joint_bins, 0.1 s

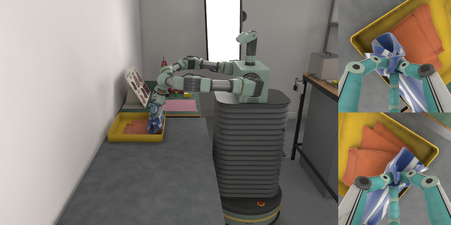R joints 95 24 -97 85 -129 92 36, 626 -110 855, 31 0 -95, -95 1 -31, 9, tips 0 -8 145, 10 8 143, -15 7 143. L joints 99 21 -104 84 -122 86 40, 627 97 853, 31 0 -95, 95 0 31, 11, tips 0 8 145, 15 -9 143, -12 -8 143. Torso joints 248. Base. Camera 444 1808 1542, 5 -93 -37, -100 -4 -2

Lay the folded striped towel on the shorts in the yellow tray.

125 125 128 118 129 125 123 9 128 128 128 128 128 128 128 128 128 125 125 128 119 129 125 124 1 128 128 128 128 128 128 128 128 128 128 128 128 128
